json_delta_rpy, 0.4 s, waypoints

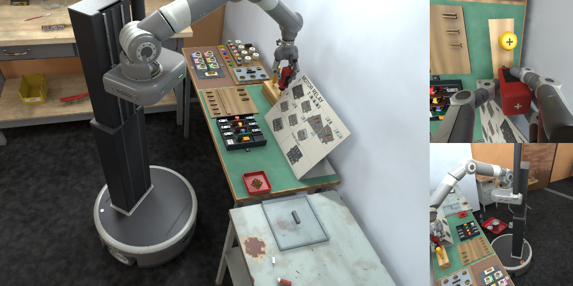R 466 592 194, 9 5 -99, 77 64 10, 36, tips 0 -13 177, 30 25 182, 0 46 182, -30 30 182. Base. Camera 702 -803 1081, -26 65 -72, 89 45 9

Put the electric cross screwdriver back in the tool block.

{"arm": {"position": {"x": -0.5, "y": -0.8, "z": -9.5}, "rotation": {"roll": 0.3, "pitch": -0.2, "yaw": 0.0}, "grip": 0.13, "thumb": {"thumb_x": 0.0, "thumb_y": 19.1, "thumb_z": -8.3}, "index": {"index_x": 0.0, "index_y": -2.8, "index_z": -0.5}, "middle": {"middle_x": 0.0, "middle_y": -31.4, "middle_z": -6.1}, "ring": {"ring_x": 0.0, "ring_y": 0.1, "ring_z": 0.0}}, "base": {"forward": 0.1, "left": 0.0, "turn_left": 0.0}}
